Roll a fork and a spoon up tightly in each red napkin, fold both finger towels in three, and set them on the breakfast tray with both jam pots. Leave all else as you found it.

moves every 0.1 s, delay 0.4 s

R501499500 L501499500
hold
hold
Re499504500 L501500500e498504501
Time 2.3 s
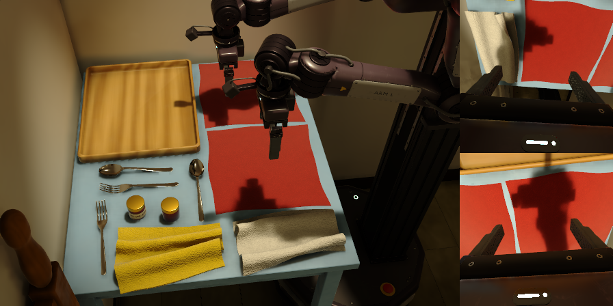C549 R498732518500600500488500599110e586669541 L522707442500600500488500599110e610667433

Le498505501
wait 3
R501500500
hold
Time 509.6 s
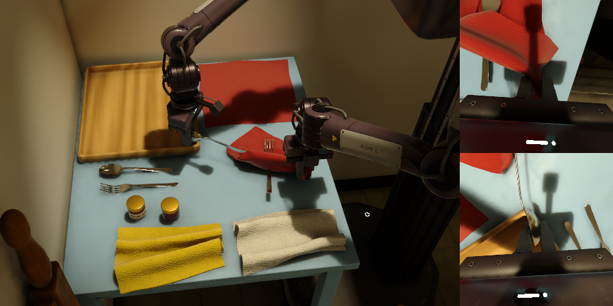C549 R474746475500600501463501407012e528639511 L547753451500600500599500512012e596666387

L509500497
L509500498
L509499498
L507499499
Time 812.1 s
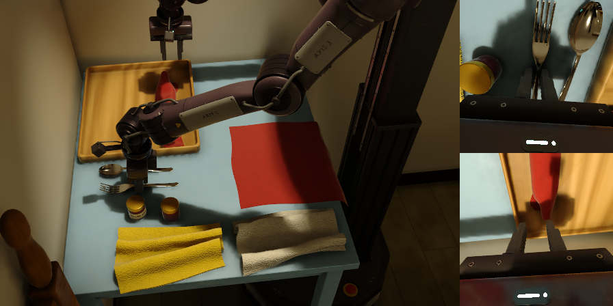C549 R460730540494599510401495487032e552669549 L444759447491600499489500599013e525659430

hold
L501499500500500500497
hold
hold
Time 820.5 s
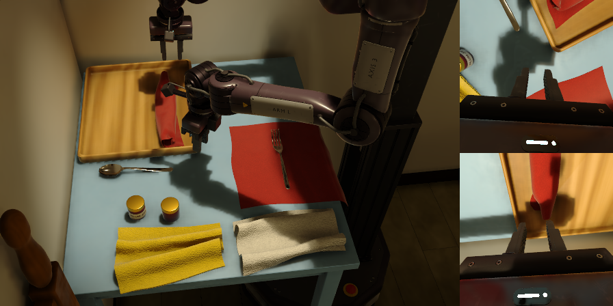C549 R460730540494599510401495487032e552669549 L481740465493600501543502590024e562669420

L470504496501489501500
L467508495501490502500
L465511496501490502500
L464512495501490502500
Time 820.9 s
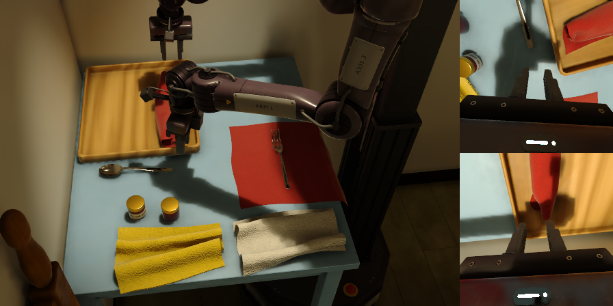C549 R460730540494599510401495487032e552669549 L470740464492600499524503597024e553669424

L464512495501491502500
L471511496501493502500
L479508497501495502500
L490503498
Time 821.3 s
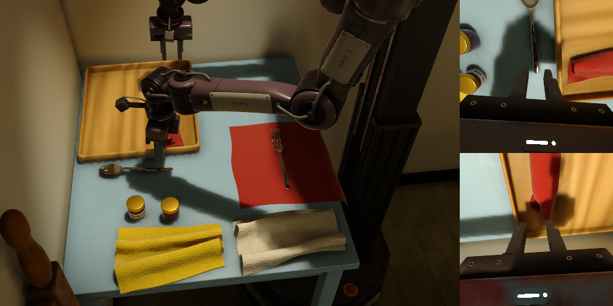C549 R460730540494599510401495487032e552669549 L455744462490600499508502600024e541666429

hold
L502499499
hold
L501500499
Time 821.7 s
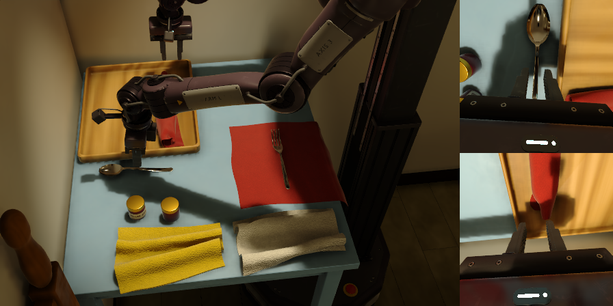C549 R460730540494599510401495487032e552669549 L441749461488599499497501600024e528660433

L499502499500499500500
L499506499
L498509499500499500500
L497511500500499500500
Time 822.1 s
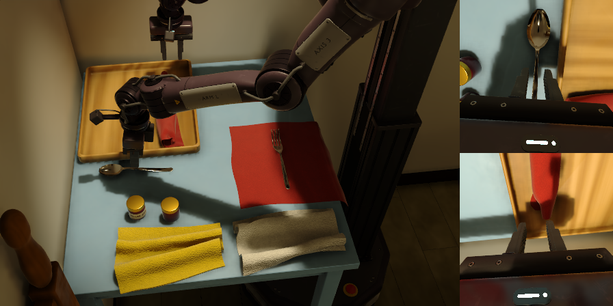C549 R460730540494599510401495487032e552669549 L441749461488599499496501600024e527660434

L496513500500498501500
L497513498
L498509499501499500500
L499505499501499500500
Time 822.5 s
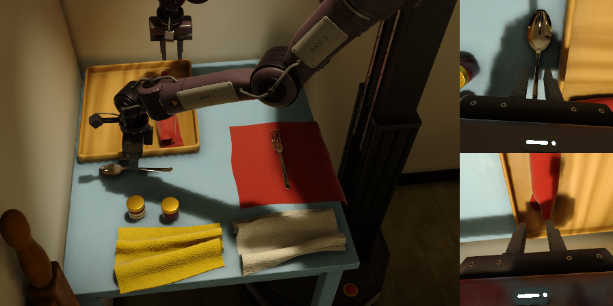C549 R460730540494599510401495487032e552669549 L440752460488599498495501600024e524658435

L501501499
L503499499e491490504
Le494493502
hold
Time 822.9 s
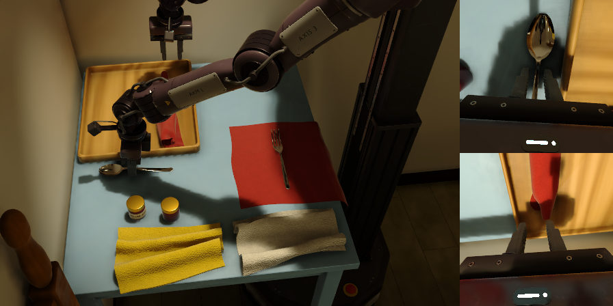C549 R460730540494599510401495487032e552669549 L438758460488599499493500600024e515651439

hold
hold
hold
L503498499500500500497
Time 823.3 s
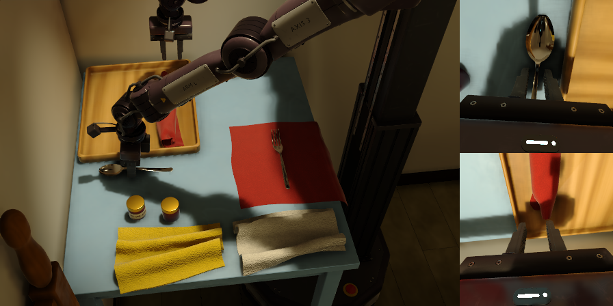C549 R460730540494599510401495487032e552668549 L437759460488599499493500600024e511646441

Le498499500
hold
L502498498500500500497
Le499499501
L502497499500500500497e501502499
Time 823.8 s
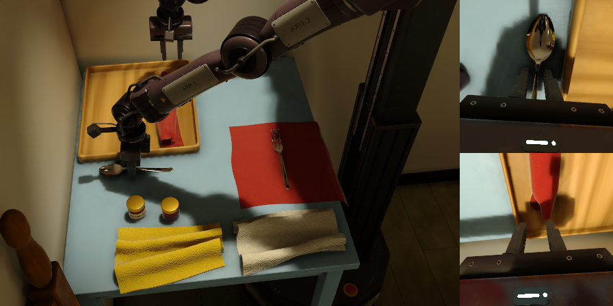C549 R460730540494599510401495487032e552669549 L437759460488599499492500600024e511646441

Le500500499
L503497499500500500497e499498500
Le499499500
L503498499500500501497e499499500
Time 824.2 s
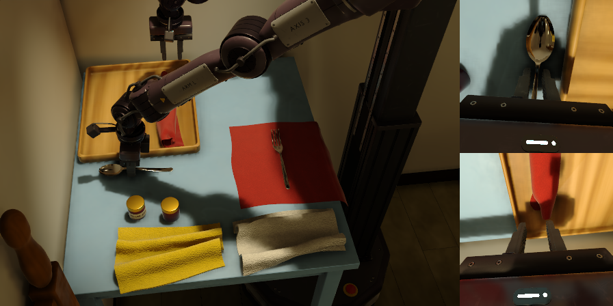C549 R460730540494599510401495487032e552669549 L437759460488599499492500600015e511646441

Le499498500
L503498499500500500497e499499501
Le498499501
hold
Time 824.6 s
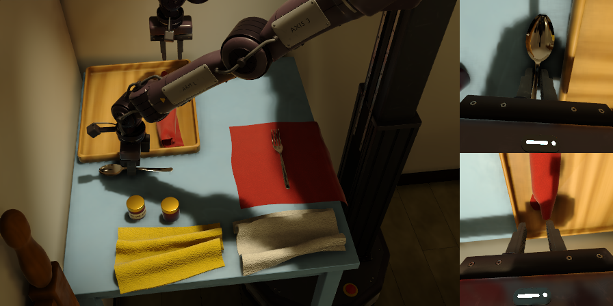C549 R460730540494599510401495487032e552669549 L437759460488599499492501600008e511647441

hold
hold
L502497499500500500506
L501496498
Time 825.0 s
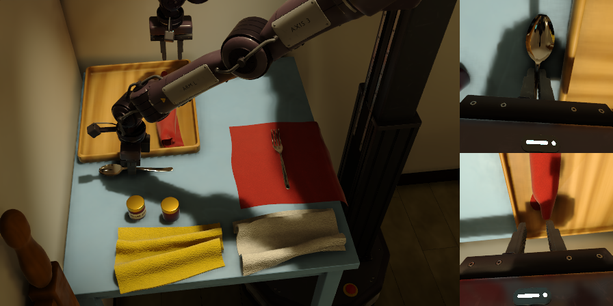C549 R460730540494599510401495487032e552669549 L437759460488599498492501600006e511647441

L501489498e513515484
L505482499e524526474
L512478499
L513472499501500500500
L519473500501502500500
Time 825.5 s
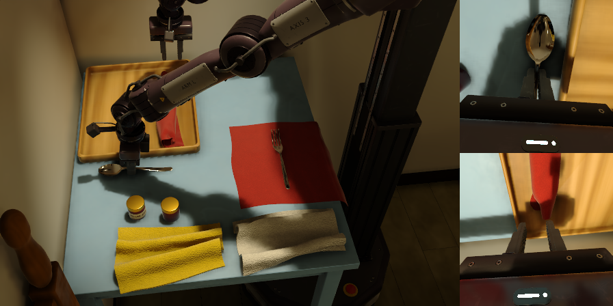C549 R460730540494599510401495487032e552669549 L437758460488599498492501600006e511646441

L525478501500503500500
L533484502500506500500
L540487503500509500500
L543490502500511499500
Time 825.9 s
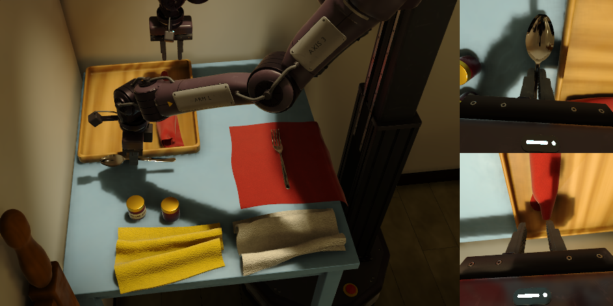C549 R460730539494599510401495487032e552669549 L441748460487599499493500600006e523658431

L543493503500512499500
L538496503500512500500
L533499503500513500500
L529500502500513500500
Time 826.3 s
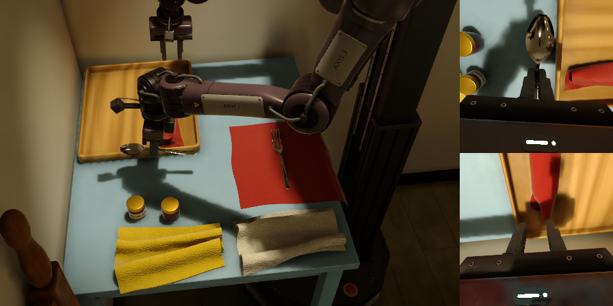C549 R460730540494599510401495487032e552669549 L456741462487599500504500600006e539665424

L527500502500513500500
L525500502500514500500
L524500502500515499500
L524500502500516499500
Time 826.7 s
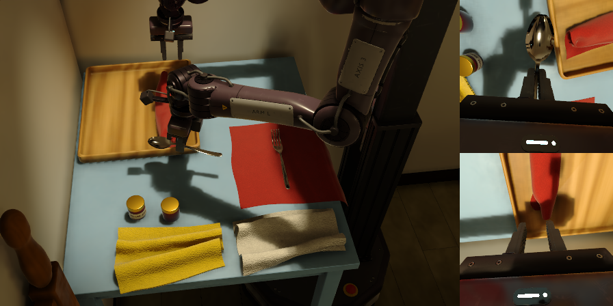C549 R460730539494599510401495487032e552669549 L472740463487599502523500597006e553668418

L523499502500516500500
L523500503500516500500e506497488
L522500502500516500500e504497487
L523499502500517500500
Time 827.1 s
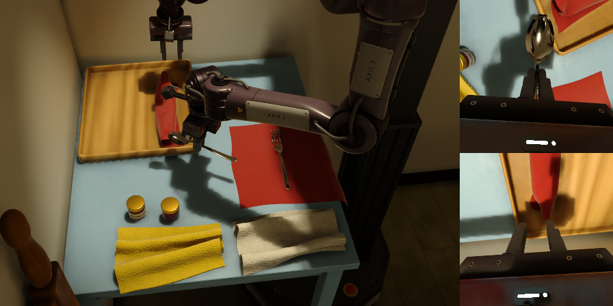C549 R460730539494599510401495487032e552669549 L482740464489599505544500590006e560668414

L525499503500517500500
L526500503500516500500
L526500502500516500500
L528501503500516500500
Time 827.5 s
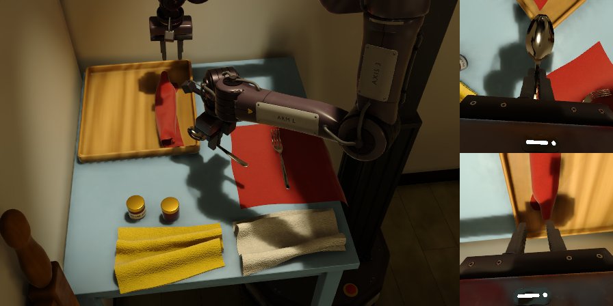C549 R460730540494599510401495487032e552669549 L492740465490599507564501576006e563667409

L532502504500516500500
L535503504500517500500
L538505504500519500500
L538508504500518500500
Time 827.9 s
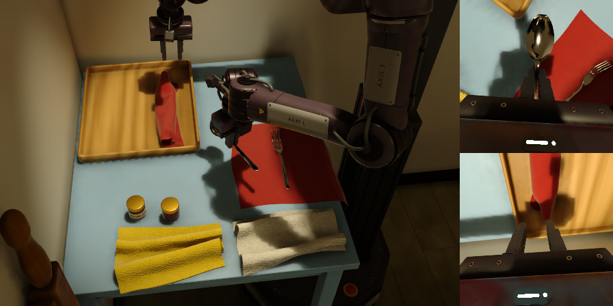C549 R460730540494599510401495487032e552669549 L503740466492599509582501558006e566665403

L537509504501516500500
L532510503500514500500
L526510503500511500500
L519511502500507500500
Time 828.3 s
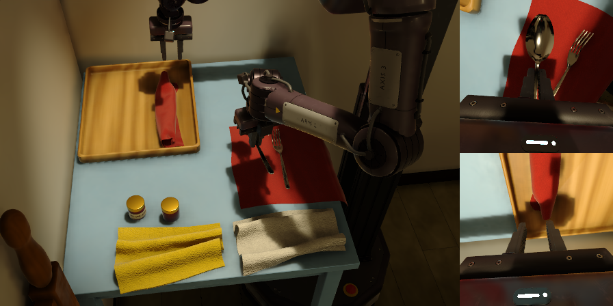C549 R460730539494599510401495487032e552669549 L518742468495599511594501534006e567661394

L514513502500504500500
L509513501500503500500
L506510500
L504506500
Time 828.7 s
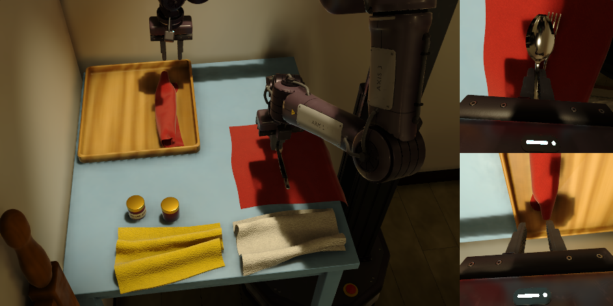C549 R460730539494599510401495487032e552669549 L531747470497599512599501515006e566658388

hold
hold
L501500500
L501501500
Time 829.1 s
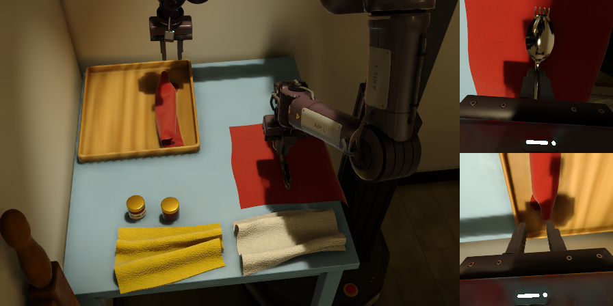C549 R460730539494599510401495487032e552669549 L534752470498599512599501512006e564658388

L501502500
L501504501
L500505501
L500505500
L500505500
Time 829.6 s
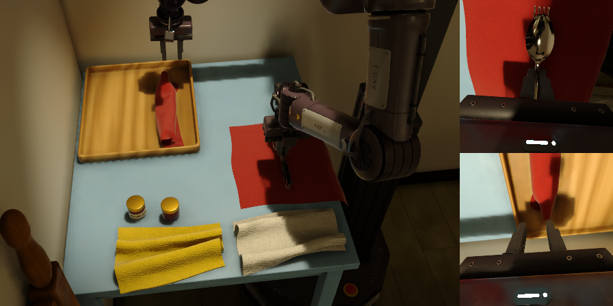C549 R460730539494599510401495487032e552669549 L535752470498599512599501512006e564658388

L501505500
L501503500
hold
hold
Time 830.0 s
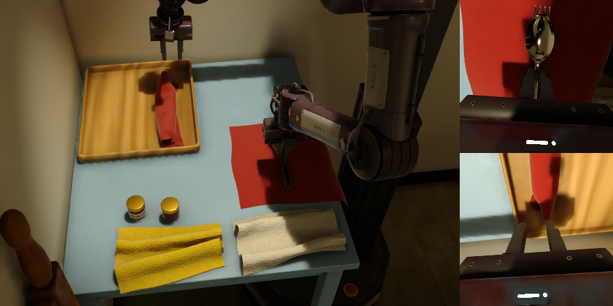C549 R460730539494599510401495487032e552669549 L534754470498599512599501512006e563659389

L501500500500500500516
hold
hold
hold
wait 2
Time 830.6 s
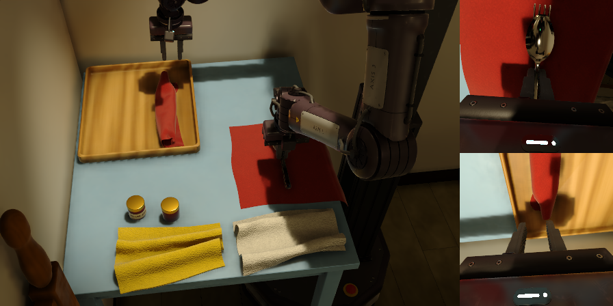C549 R460730539494599510401495487032e552669549 L534756470498599512599501512006e563659390

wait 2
R503501496 L500489498
R505502493499500500503 L499479497499500499503
R507503489498500499500 L496475496498500499500
R509504486498500499505 L491475495497500500510
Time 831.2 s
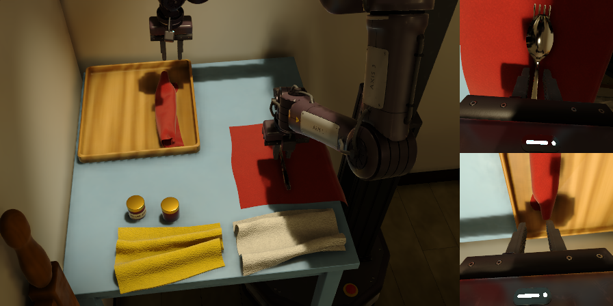C549 R460730539494599510401495487032e552669549 L534756470498599512599501512022e563659390

R510505485499500499500 L477476493497500500500
R510505485498501499500 L466480491496500499518
R510506485 L458486490496500499500
R509506485498500499504 L455490491496500499503
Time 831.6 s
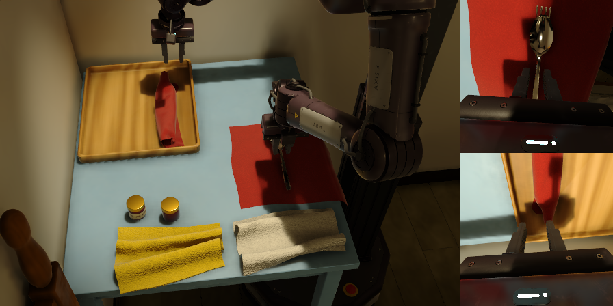C549 R462731537494600508401495488032e553669548 L533749469499599511599500512022e565658388

R509505484498500499500 L456494492
R510505484498500499500 L459498492498500500500
R511505484498500498500 L460500492498500500500
R511505484498500498504 L460499493498500500503
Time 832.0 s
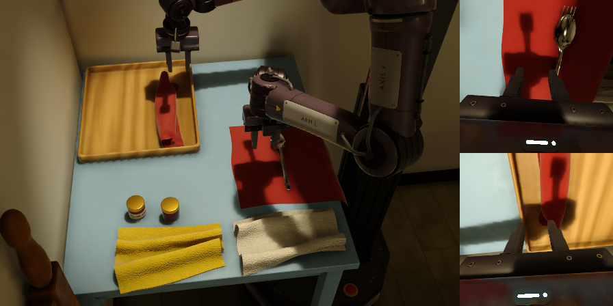C549 R465733531496600506401497488037e555669547 L522741466499600506599500512040e567662396

R510505485498500499500 L460499493498500500500
R509505486498500499500 L462499493
R507503488 L469499495
R506502491499500500500 L478499497
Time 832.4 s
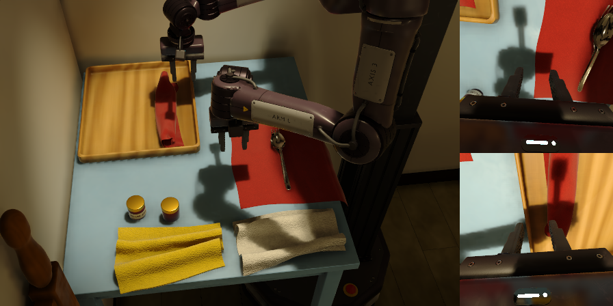C549 R469736524498600503401498488041e556669545 L503739462500600503599500512043e559666407

R504501495 L488499498
hold
hold
hold
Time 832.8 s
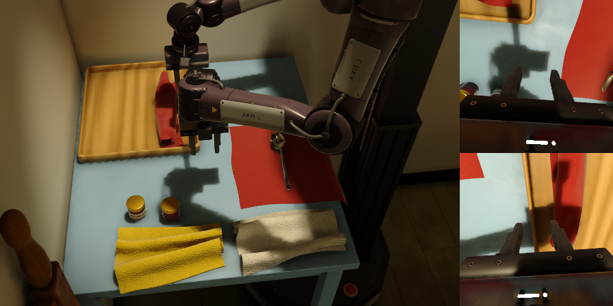C549 R473738517500600501401500488045e557669544 L484739459500600501599500511046e547666412

hold
hold
hold
R501499501 L501499500
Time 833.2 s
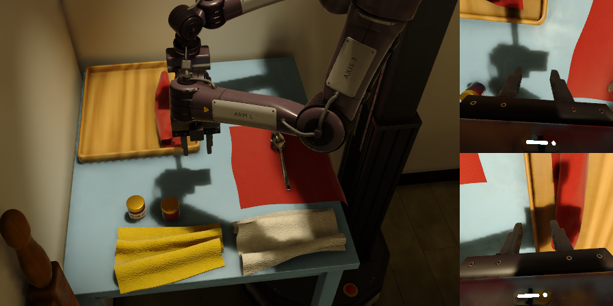C549 R474739515500600500401500488045e558669544 L481739458500600501599500511046e545665412

hold
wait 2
B496501500
B484503500
R502499500500500500500 B469507500
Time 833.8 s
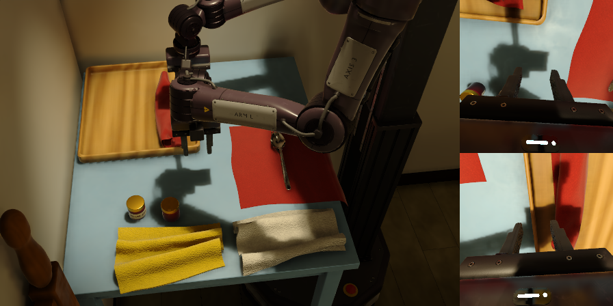C549 R474739516500600500401500488045e558669544 L481739458500600501599500512046e545665412

B457509500
B453510500
B457509500
B469507500
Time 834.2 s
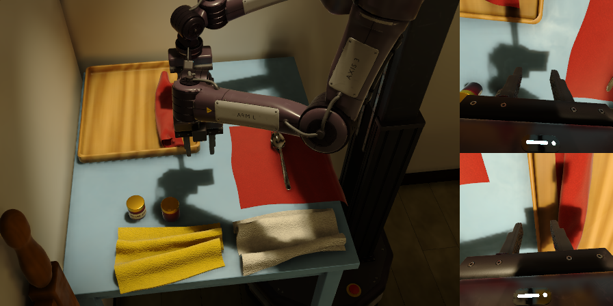C549 R477739516500600500401500488045e561669544 L484739458501600500599499512046e547665412

B485504500
B494507500
B492518500
B484531501
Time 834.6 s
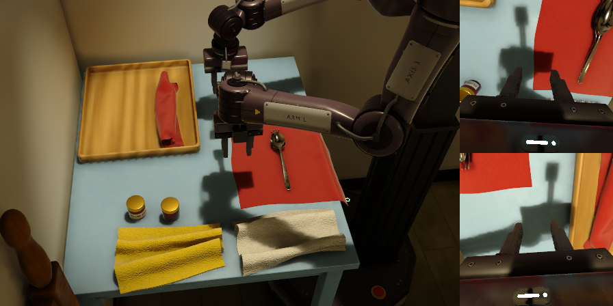C549 R500738513499600500401499488045e581669542 L507738456499600501599501511046e567665410

L508498495500500501500 B479537501
B479535501
R505498499 L505498499 B485525501
B493511500
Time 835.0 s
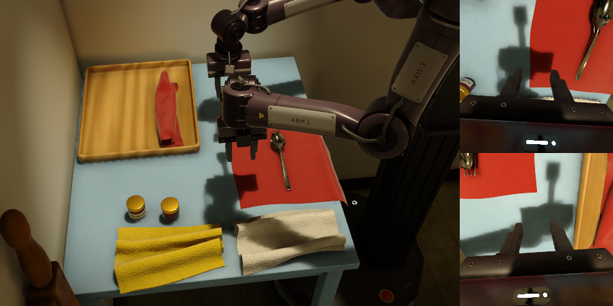C549 R500740511501600499401501488045e586669538 L507739454500600500599500512046e572665407

hold
hold
hold
hold
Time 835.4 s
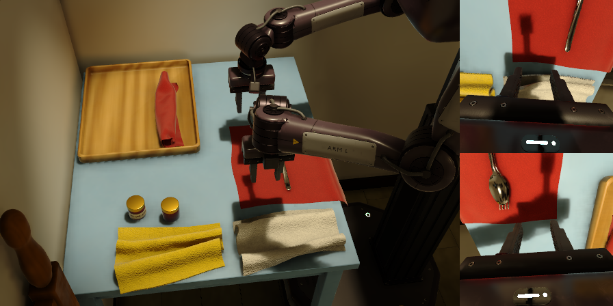C549 R514738495499600501401499488045e596669525 L521738437499600501599501512046e583665393

hold
hold
hold
hold
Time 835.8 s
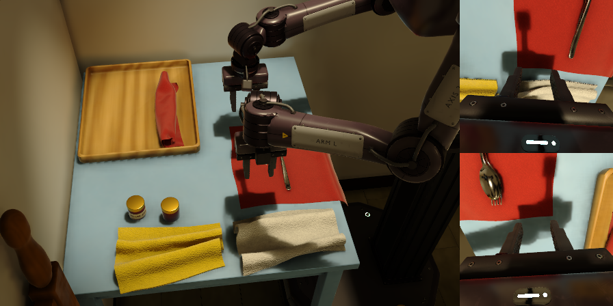C549 R510739498500600499401500488045e595669525 L518739441500600500599500512046e582665394

hold
R500508500 L499507501
R500516499500500500503 L497516499
R498523499 L495524498
